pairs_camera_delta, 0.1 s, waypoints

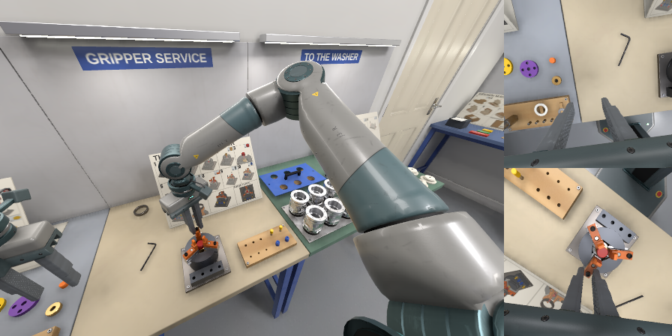R -186 197 560, 0 82 57, -62 45 -64, 16. L -435 259 371, 0 82 57, 91 -23 34, 54. Base. Camera 586, 0 -82 -57

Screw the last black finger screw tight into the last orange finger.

R: position x=+0 y=+0 z=+0 rotation rx=-0.3 ry=-39.5 rz=-27.2 | L: position x=+0 y=+0 z=+0 rotation rx=+0.0 ry=+0.0 rz=+0.1 | base forward=+0 left=+0 turn_left=+0.0
